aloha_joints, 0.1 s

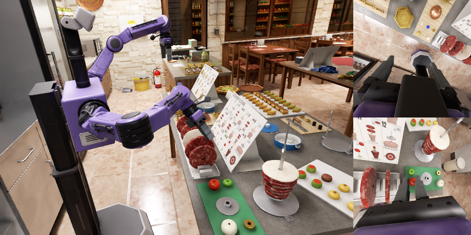R joints 128 71 56 124 30 109 14, 499 -368 226, 42 -43 -80, -8 -90 43, 19. L joints 146 11 8 44 32 -127 43, 577 318 457, 0 0 -100, 0 -100 0, 94. Torso joints 696. Base. Camera 85 -1065 693, 33 85 -42, 92 -39 -6
[2.540, 0.187, 0.131, 0.772, 0.555, -2.219, 0.744, 1.00, 2.238, 1.242, 0.983, 2.167, 0.518, 1.903, 0.253, 0.20, 0.696, 0.000, 0.000, 0.000]

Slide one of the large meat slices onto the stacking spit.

[2.541, 0.187, 0.131, 0.774, 0.555, -2.218, 0.743, 1.00, 2.218, 1.281, 1.070, 2.206, 0.697, 1.888, 0.385, 0.20, 0.696, 0.000, 0.000, 0.000]
